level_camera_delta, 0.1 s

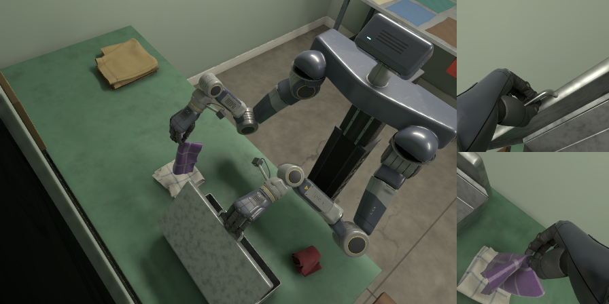R -75 979 759, -6 100 -4, -77 -7 -63, 0, tips 14 47 122, 22 57 126, 4 56 124, -13 52 122, -27 54 110. L 94 938 418, -44 83 -34, 66 56 50, 0, tips 15 -48 121, 22 -53 124, 4 -52 123, -13 -50 122, -27 -58 109. Base. Camera 2041, 8 80 59, 100 -10 0

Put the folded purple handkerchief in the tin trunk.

R500500500500500500500t504521489i499484494m500494498r500500500l500500500 L486489491502500498500t504481490i498513494m501503499r500499500l500502499 B500500500
